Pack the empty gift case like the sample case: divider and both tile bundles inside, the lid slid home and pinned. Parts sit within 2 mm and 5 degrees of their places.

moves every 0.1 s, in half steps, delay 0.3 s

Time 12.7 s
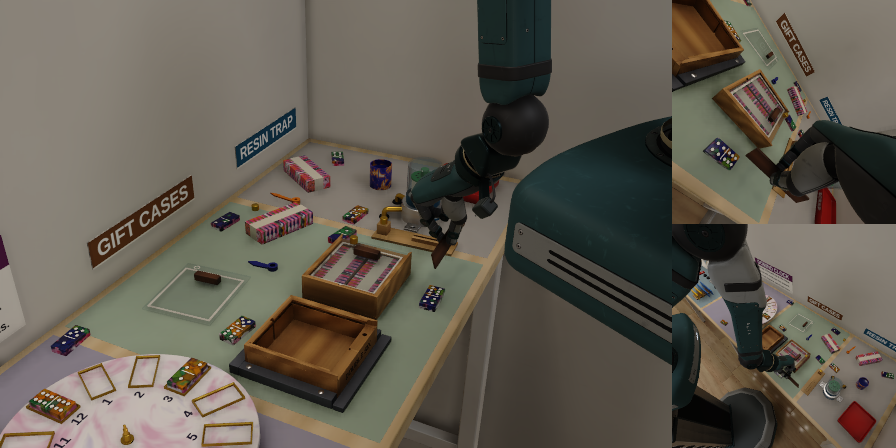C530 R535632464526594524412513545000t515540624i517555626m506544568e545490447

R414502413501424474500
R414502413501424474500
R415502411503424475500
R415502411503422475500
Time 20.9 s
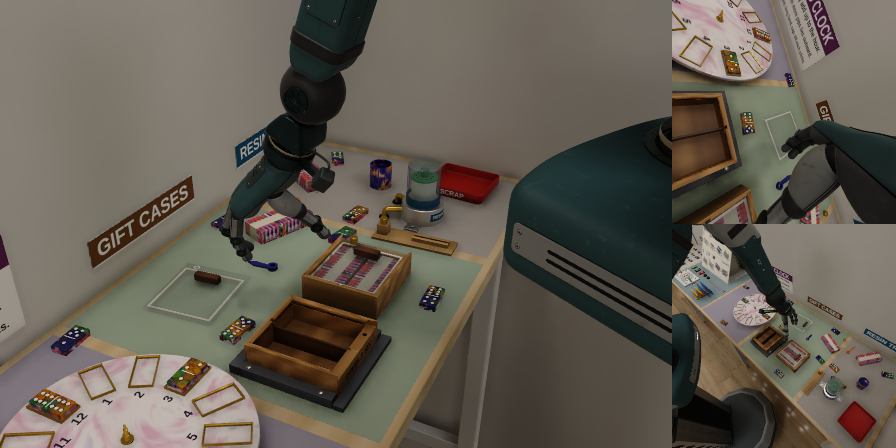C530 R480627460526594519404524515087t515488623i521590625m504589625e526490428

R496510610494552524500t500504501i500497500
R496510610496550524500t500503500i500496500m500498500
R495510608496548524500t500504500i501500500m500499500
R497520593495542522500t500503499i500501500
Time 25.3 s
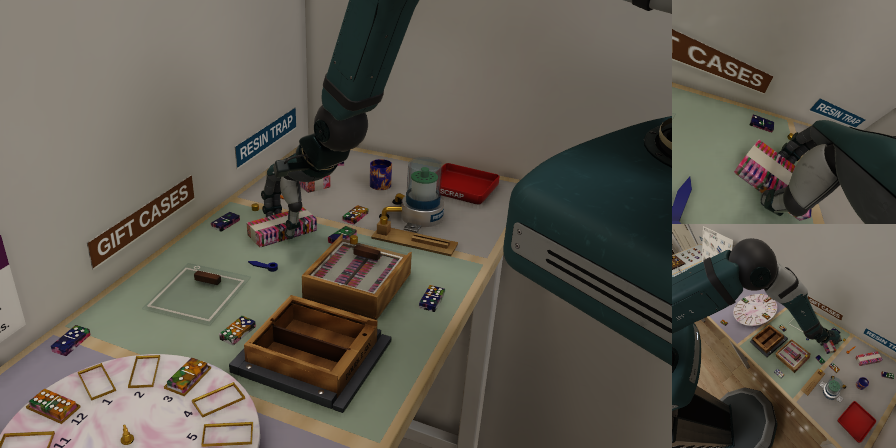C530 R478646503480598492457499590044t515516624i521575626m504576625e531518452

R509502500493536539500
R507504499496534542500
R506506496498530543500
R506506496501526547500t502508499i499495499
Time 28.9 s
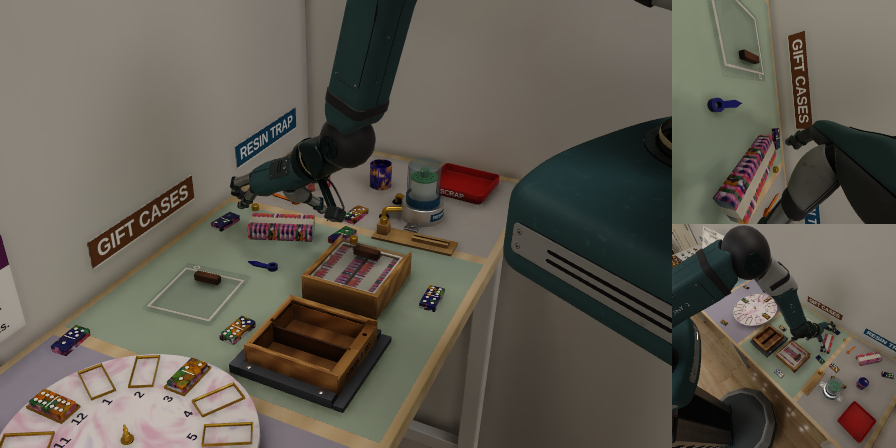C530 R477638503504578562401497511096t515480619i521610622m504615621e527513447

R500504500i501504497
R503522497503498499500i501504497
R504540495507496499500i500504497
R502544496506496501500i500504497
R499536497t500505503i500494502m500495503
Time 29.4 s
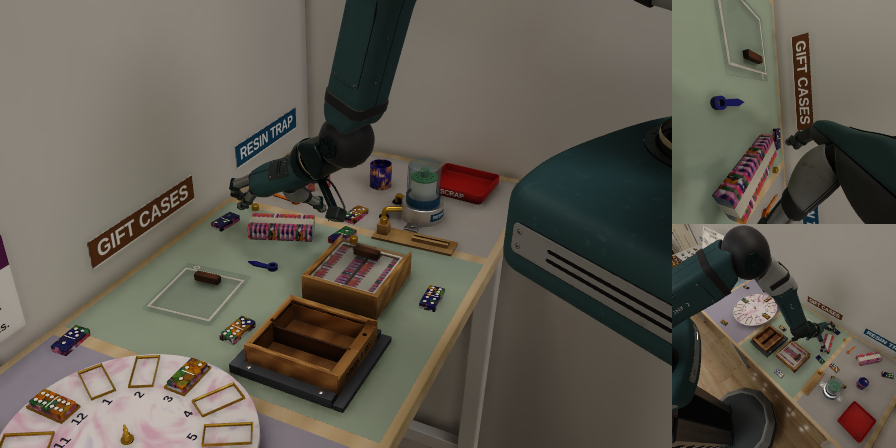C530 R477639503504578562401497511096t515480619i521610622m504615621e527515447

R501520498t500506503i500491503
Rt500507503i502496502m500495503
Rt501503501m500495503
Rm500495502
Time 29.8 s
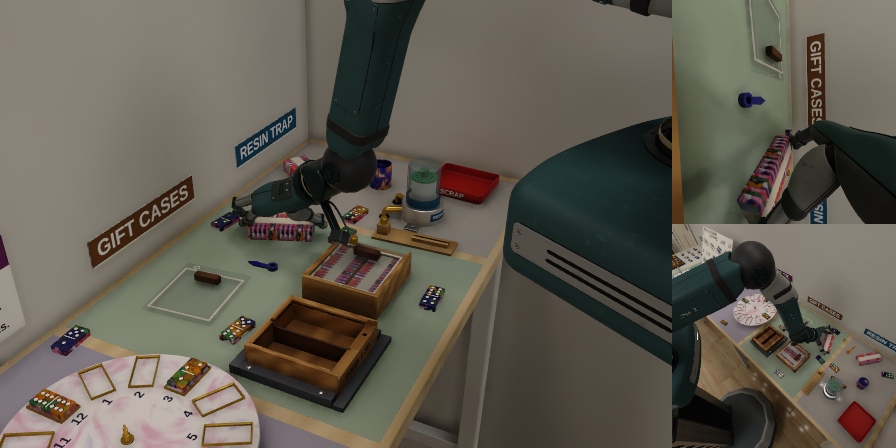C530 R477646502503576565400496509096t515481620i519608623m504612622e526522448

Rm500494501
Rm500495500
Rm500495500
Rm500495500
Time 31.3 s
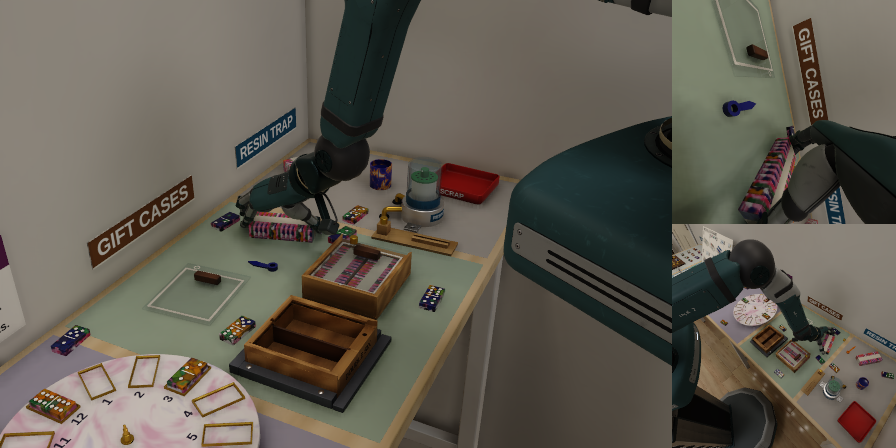C530 R478647502509588546403496525096t514483621i521608623m504603625e527519449

R501496507474536514500
R502498505476536515500
R502500505477534516500
R500500504487522509500
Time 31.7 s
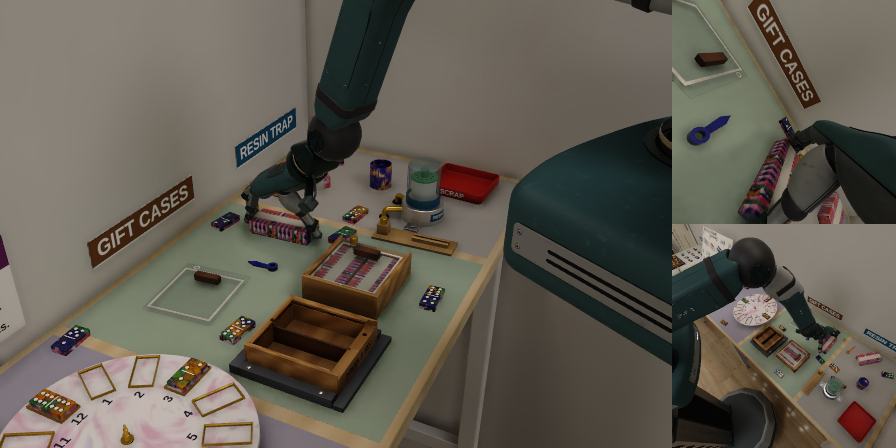C530 R478647503509596525412496547096t515483621i521607624m504603625e528518450

R501500503495508502500
hold
hold
hold
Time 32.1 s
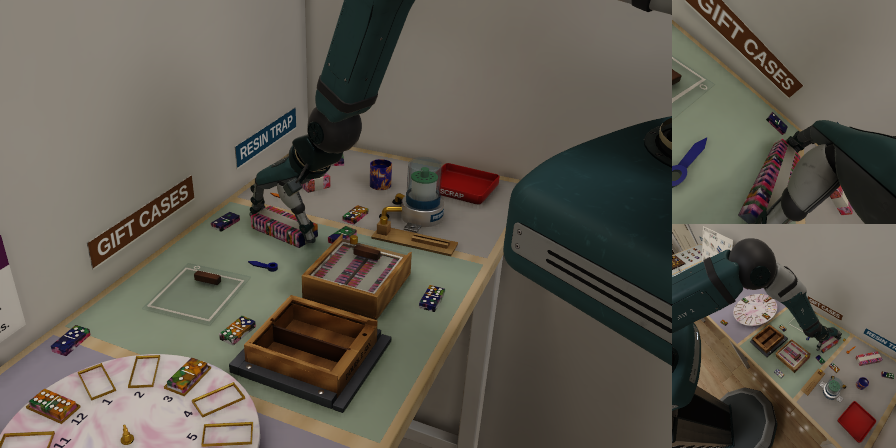C530 R477646503503600508425497567096t515483621i521606624m504603625e529518451

hold
Rt500506501i498496501m501495501
Rt499510503i498493502m501494501
R500498500t499512503i498492503m501493501
R500496500
R500494500t500513503
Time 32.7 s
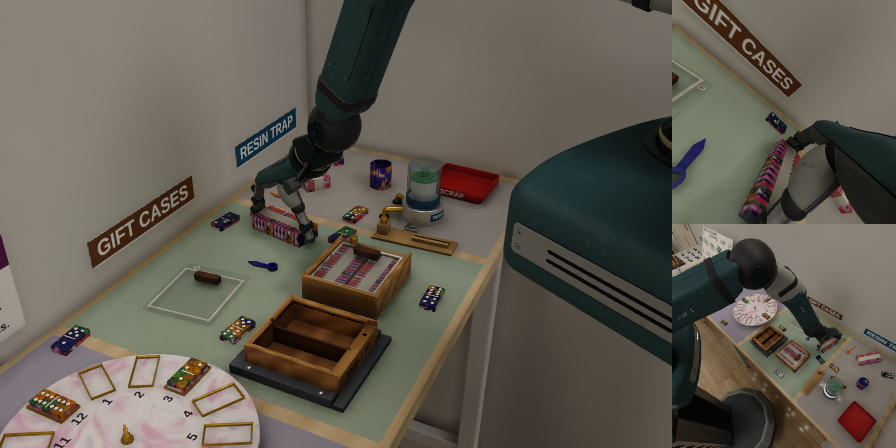C530 R478646503503600508426497567096t515484621i520605624m504602625e529518451

R500484500500500500500
R501450498
R502418490t498508502i500491503m501491501
R510418458501498503500
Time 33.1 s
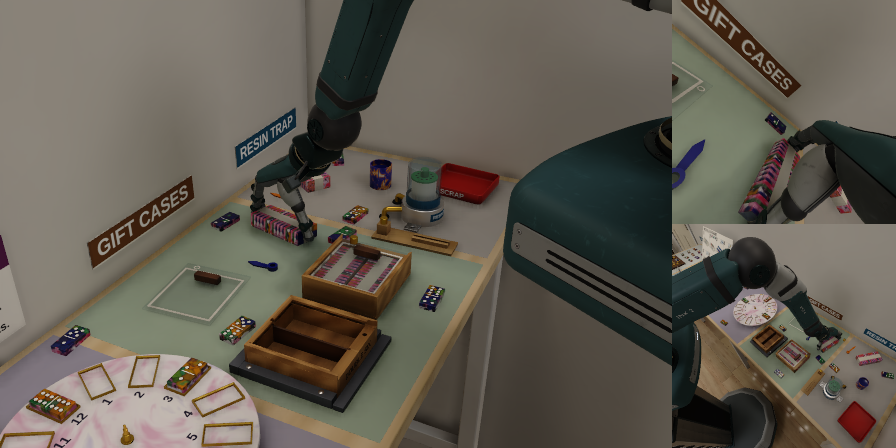C530 R478645503503600508426497567096t516487622i520606624m505604625e529516450

R518438422500496504500
R523466396500494504500
R527490383500492504500
R528500376501490507500
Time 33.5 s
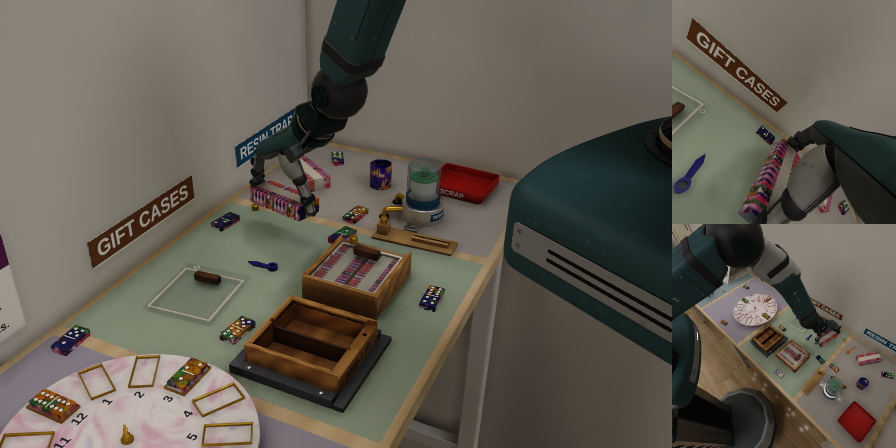C530 R480629494501600509425495565096t515485622i520605624m505602626e532500444

R526500376501488507500
R527500374499488506500
R527502374498486505500
R526502376499484506500
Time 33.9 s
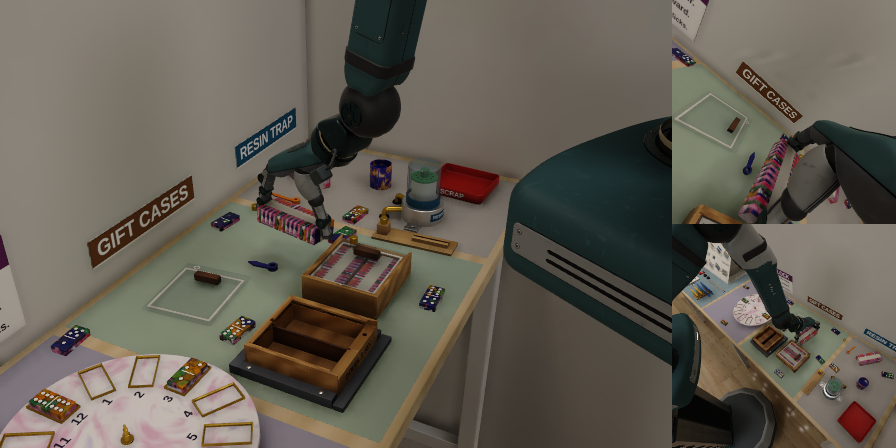C530 R486628468495599510420490559096t514485622i520605624m505602626e530492436

R524504379499482506500
R521518395498484505500
R516530417498488505500
R508522453498492504500
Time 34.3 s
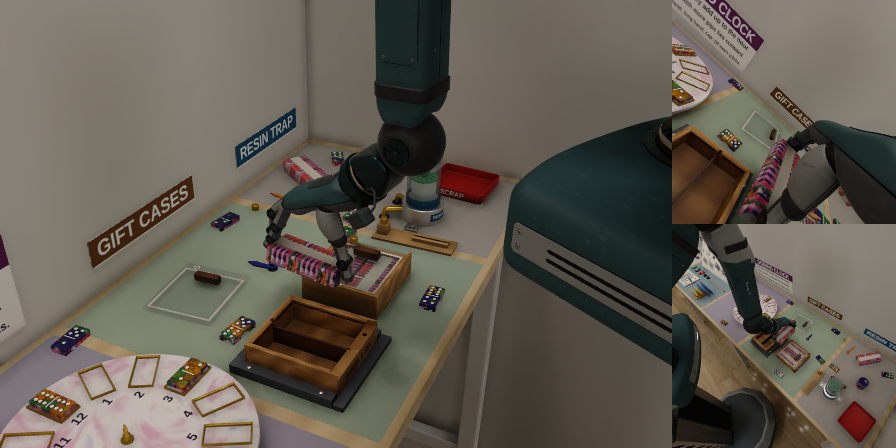C530 R492628442489599509414486550096t515485622i520605624m505603626e524492427

R501508483
hold
R500500500498500499500
hold
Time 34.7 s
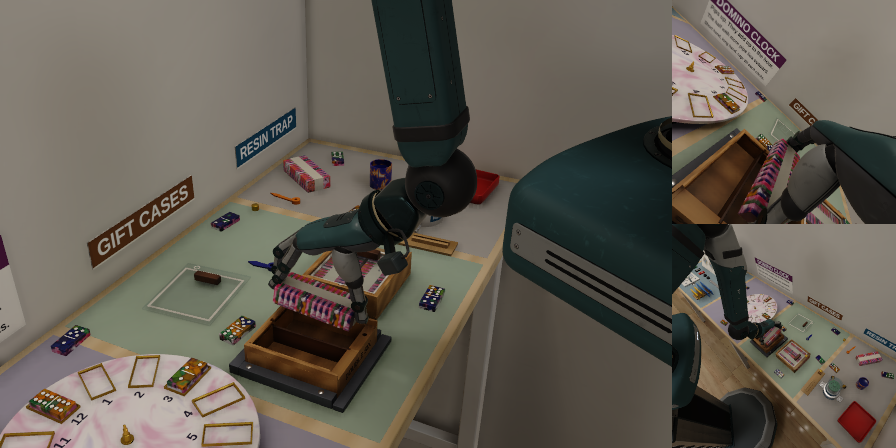C530 R494632431486599507412484544096t515485622i520605624m505603626e518497423

hold
R500506500497504503500
R499516502494508504500
R499522502495506502500
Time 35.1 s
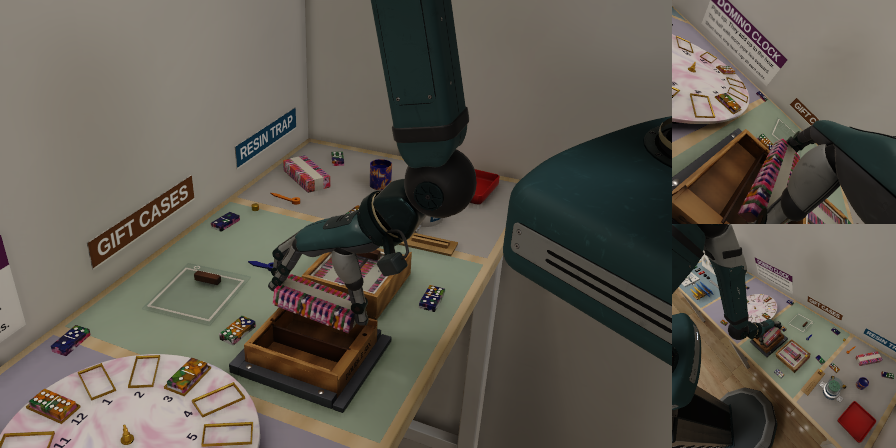C530 R494632431486599507412485545096t515485622i520605624m505603626e518497423

R500522500
R504514502i499493502m500492500
R505504502
R504504502499500497500
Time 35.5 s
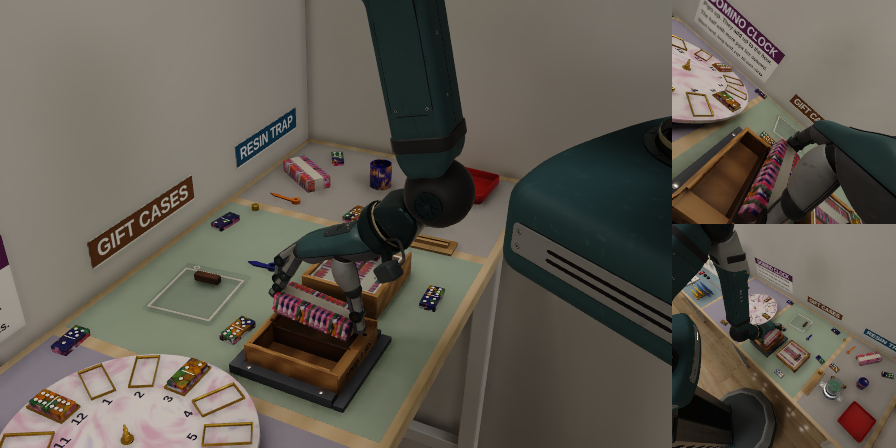C530 R494636431485599504414485548096t515485622i520605624m505603626e517501424

R499506502496500494500
R497506501497500492500
R497506501496500494500
R499504502497500497500
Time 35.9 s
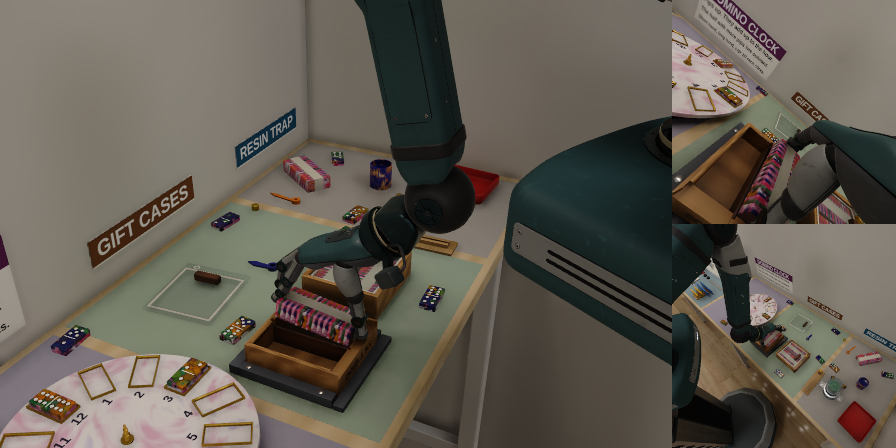C530 R494638431487599503414487549096t515485622i520606624m505603625e516502425

hold
hold
Rt499507502i500494502m500494501
Rt499502501i500498501m500498501
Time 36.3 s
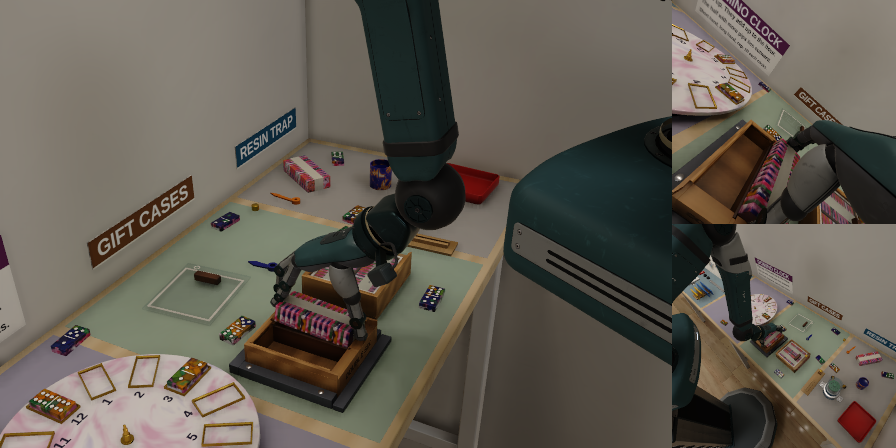C530 R494639431490599502413491549096t515485622i520606624m505603625e516502425

Rt500499500i500501500m500501500
Rt500499500i500504498m500504500
Rt500498499i500506497m500506498
Rt500496497m500507497
Rt500499499i500502499
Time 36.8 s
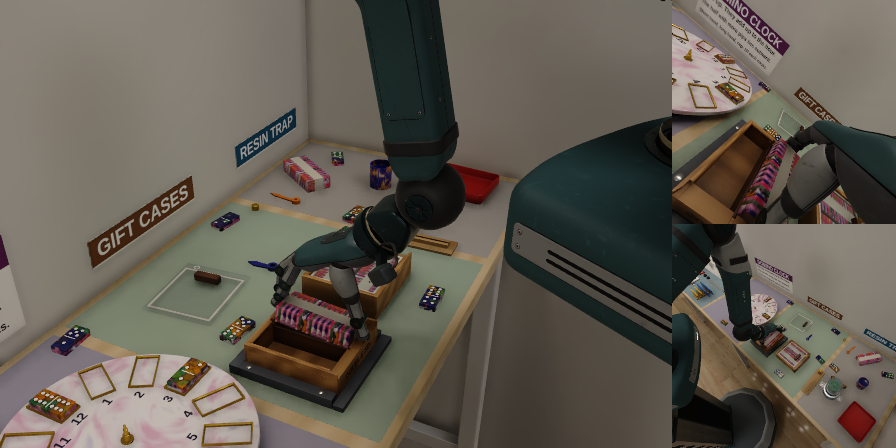C530 R494639431490599502413491549096t515483621i520606624m505604626e516502425

Rt500501500
R500498500t501502501i501499500
R500480500t501502501m499500500
R500458500t499502500
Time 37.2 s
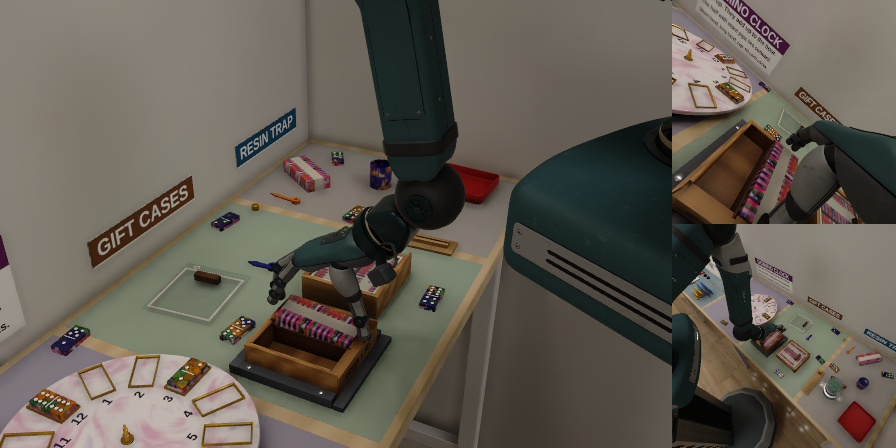C530 R494639431490600501413491549096t515480620i520611622m505611623e516502425

R501448498
R501452498
R502472501
R499490502
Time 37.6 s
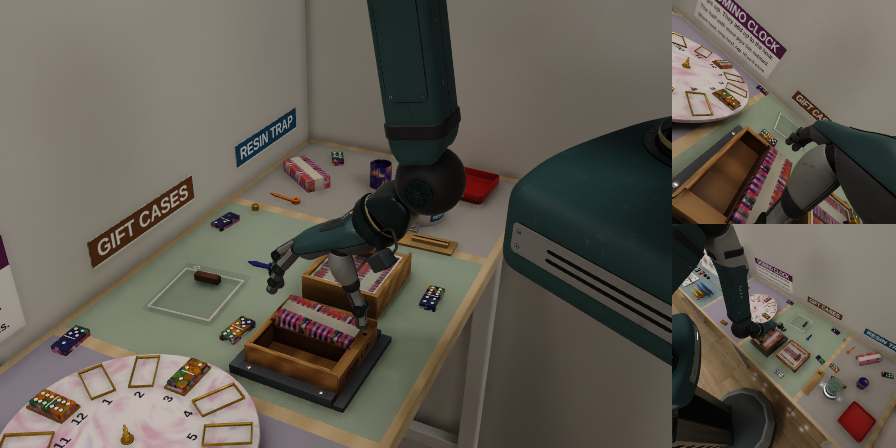C530 R494632431490599501413491549096t515483620i521610622m504611623e520494423

hold
hold
R513518495506492496500
R525534489511486494500
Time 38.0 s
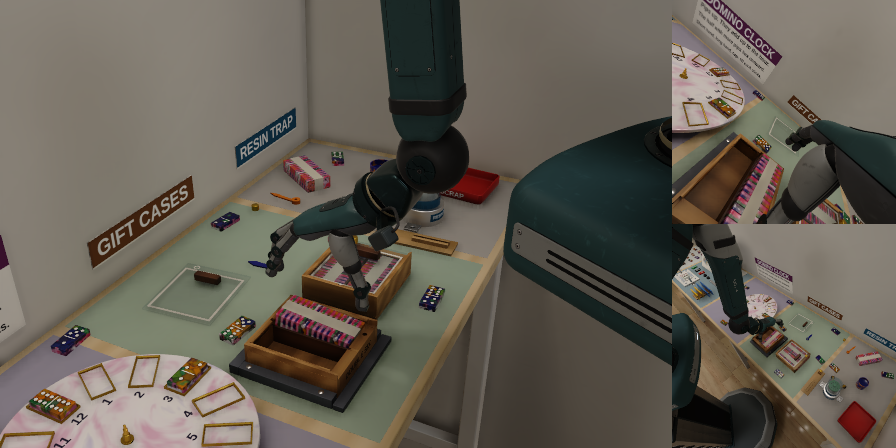C530 R494628431490600501413491549096t515484620i521610621m504611623e522490422

R527538488511484494500
R524536491511486494500
R516528494
R505520498503498499500
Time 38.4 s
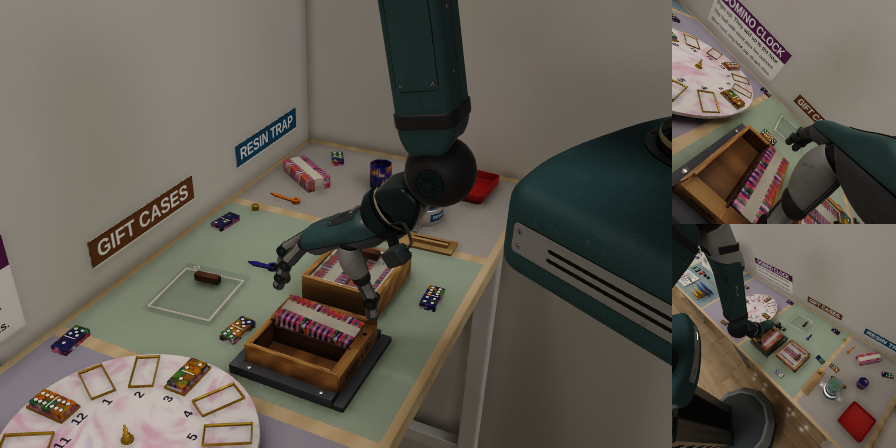C530 R497633430493600506410491543096t515484620i521610621m504611623e520494423

R501516498
R500512500500500500500
R500510500
R499508502
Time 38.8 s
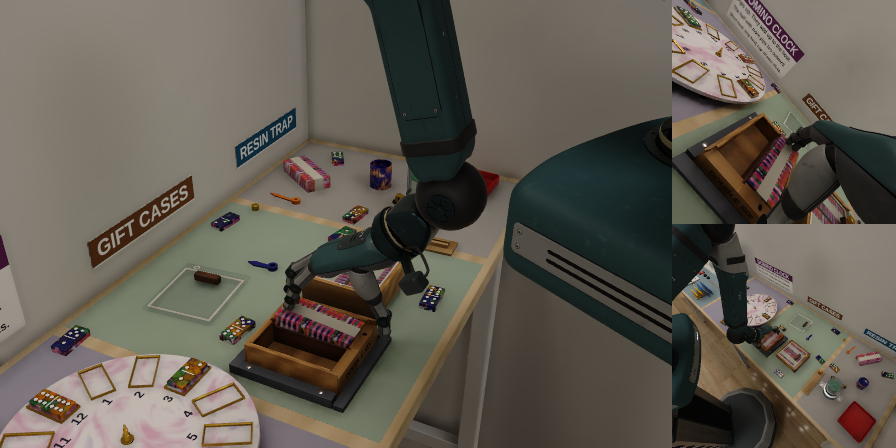C530 R500639429494599510408491537096t515484620i521610621m504611623e516502424

R499510502
R497506501
R495482502
R489458506
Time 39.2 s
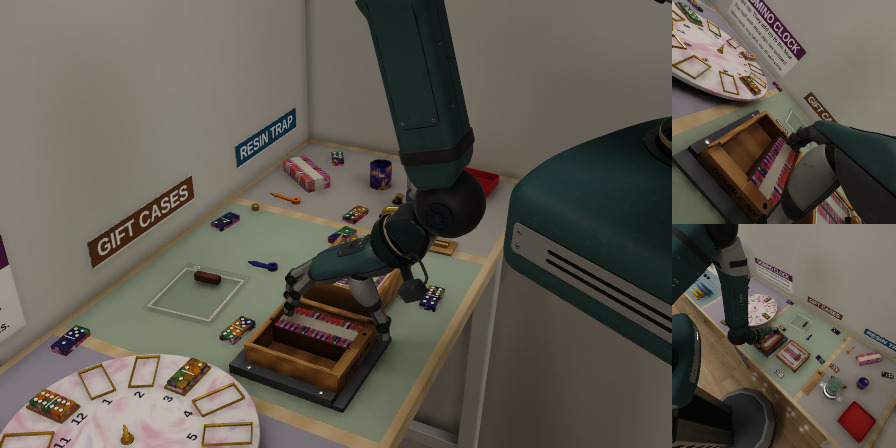C530 R500641429494599510408491537096t515484620i521610621m504611623e515504425

R477444512
R471444515
R481464509
hold
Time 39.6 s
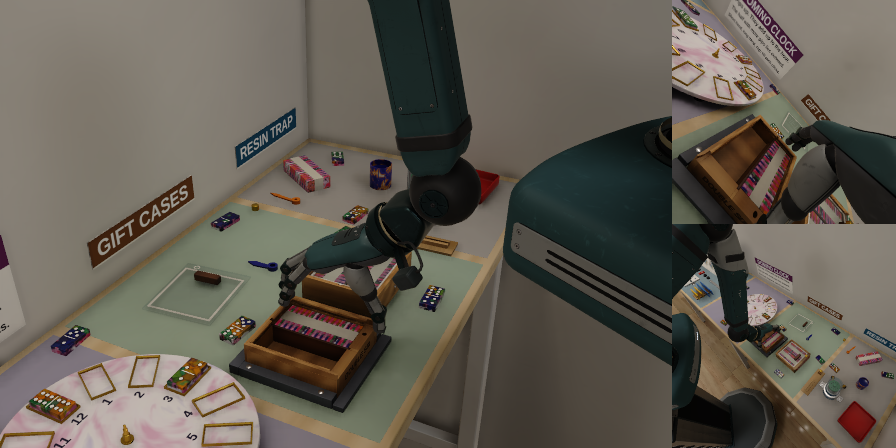C530 R497634431494599510408491537096t515484620i521610621m504611623e519496423

R499498502
hold
R500500500
hold
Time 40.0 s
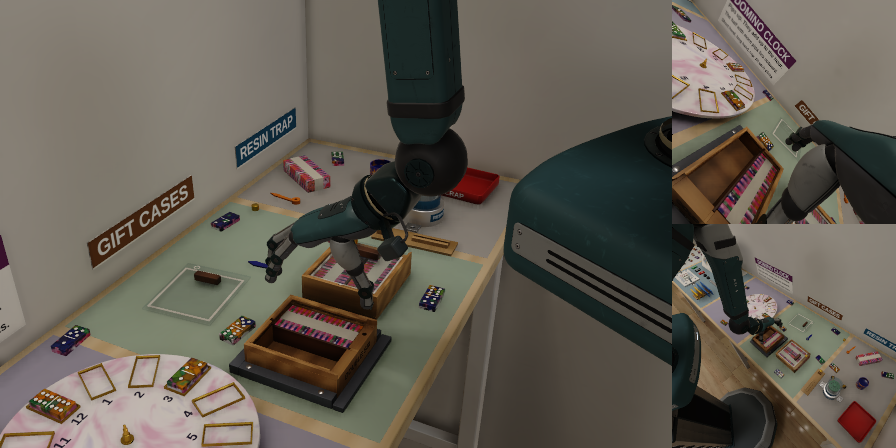C530 R494629432494599510408491537096t515484620i521610621m504611623e522491421

R499500526500506500500t500496498i500504498m500504498
R495502574498520499500
R492502609497528501500
R493502618497528501500
R493502618498526499500
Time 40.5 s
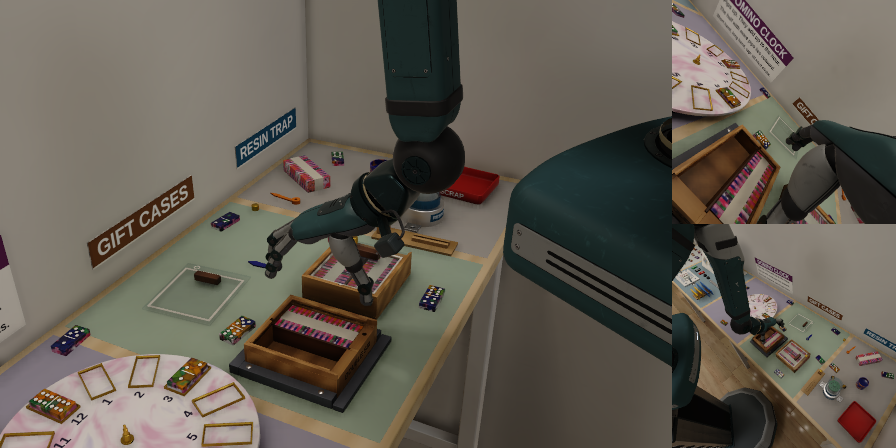C530 R494629439495599509410492544096t515481619i521613620m504614621e524491425

R494502620498524499500
R496502621497524501500
R496502621497522501500
R494502620497520501500
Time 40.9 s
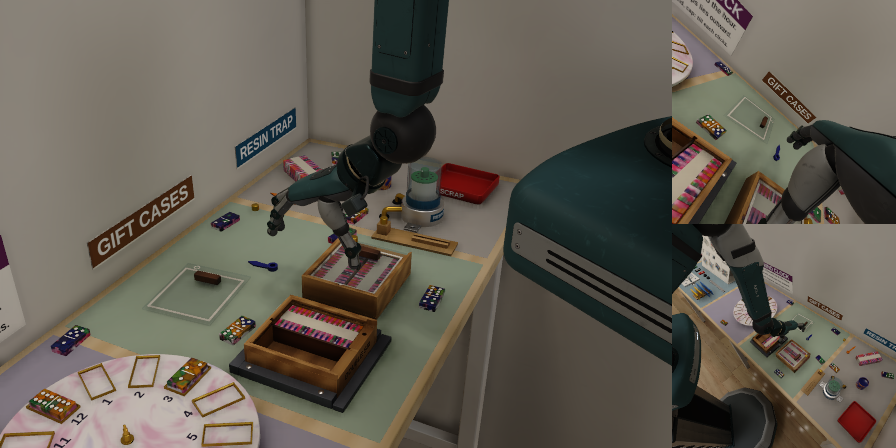C530 R492630464497600508421493561096t515480618i521614620m504615621e530493436

R495502618497520501500
R496502619499518502500
R496500619499516502500
R495500618497516501500
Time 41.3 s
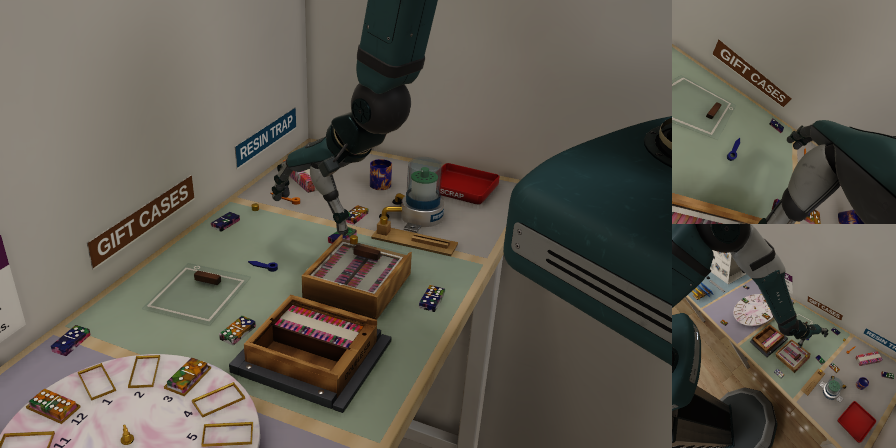C530 R490631487497600505430494572096t515480618i521614620m504615621e534496443

R495502617497516501500
R495502618499514502500
R495502618499514502500
R495502617499514502500
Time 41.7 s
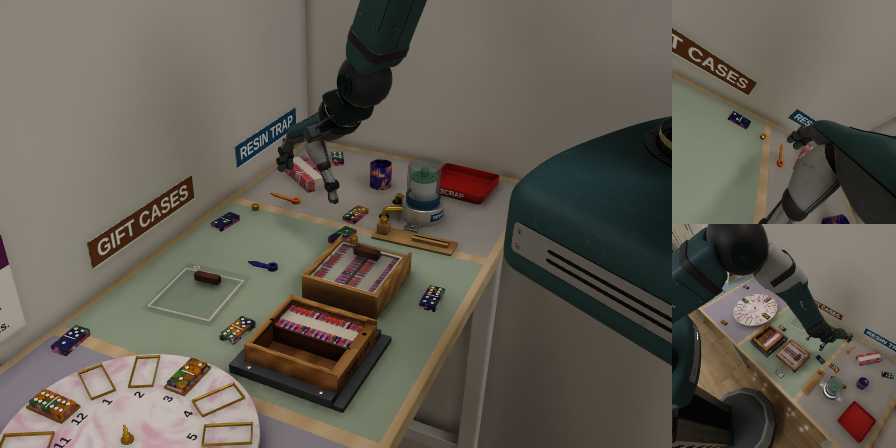C530 R488631515497600503441496581096t515480618i521614620m504615621e538506453

R494504614499512502500
R494516600499510502500
R494536576501508503500
R498538548
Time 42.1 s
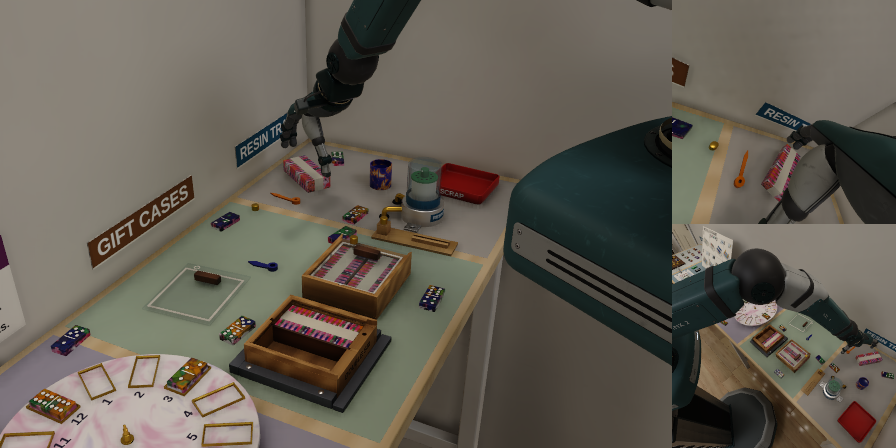C530 R487632541497600501450497586096t515480618i521614620m504615621e541522461

hold
R499504502
R501500498500500500500
R500502500
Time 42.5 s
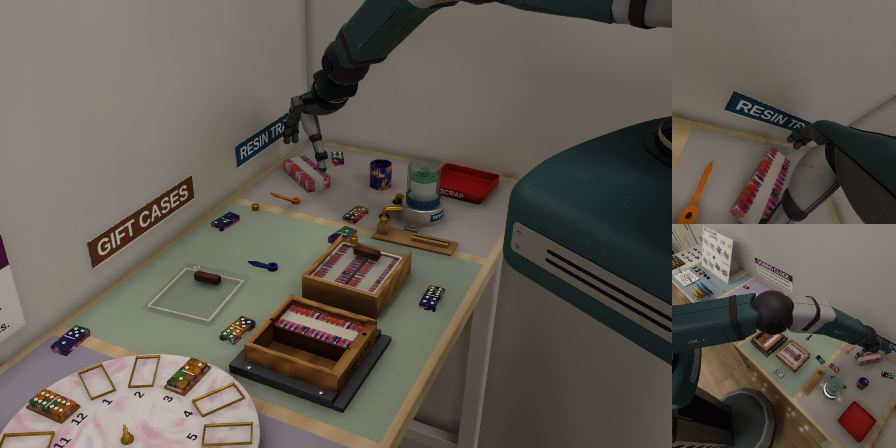C530 R486637552496600501453497588096t515480618i521614620m504615621e542538463

hold
hold
R500520500
R499540502
